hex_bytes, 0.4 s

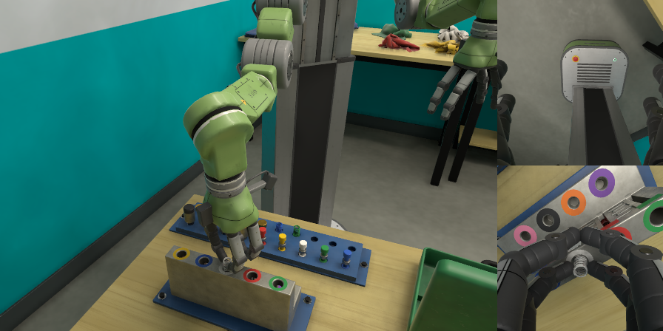R -24 463 470, 7 100 5, 59 0 -81, 0, tips 18 -6 146, 18 7 146, -18 14 146, -18 -14 146. L 476 312 773, 0 100 0, -92 0 -39, 126, tips 18 74 147, 18 -74 147, -18 -74 147, -18 74 147. Base. Camera 595, 0 51 86, 100 1 0

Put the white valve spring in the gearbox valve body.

7FC7FD807800800800FC08007B180F80085A80F80083D80A8007C380A800800800800800800000800800800800800800800800800800800800800800800
